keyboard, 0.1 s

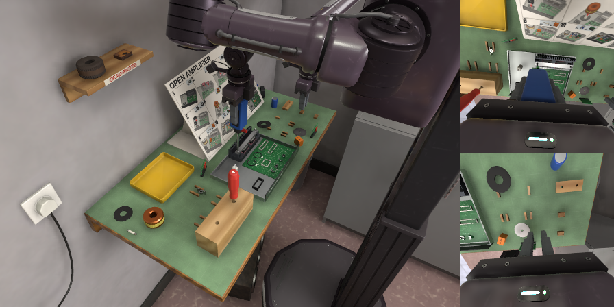R 270 712 1014, 0 100 0, 51 0 86, 15. L 21 608 809, 0 100 0, 51 0 86, 42. Base. Camera 804, 0 69 72, 100 1 0

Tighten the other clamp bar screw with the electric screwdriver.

L> d1 r10 w2 x8
